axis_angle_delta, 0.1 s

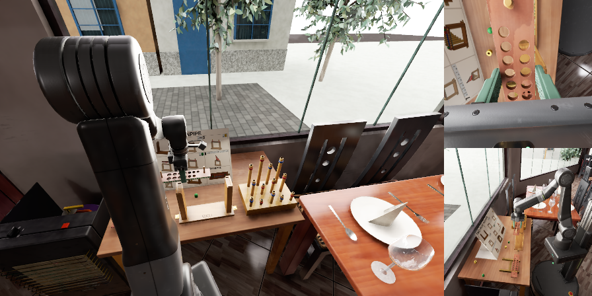R 438 -175 251, 0 1 -100, -94 35 0, 48. Base. Camera -93 -45 766, 70 -41 -59, -51 -86 0

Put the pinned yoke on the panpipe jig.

position: -3.1 -4.2 -0.3; rotation: -0.84 0.54 -0.02 0.5; gripper: 3.8
base: 0.0 0.0 0.0
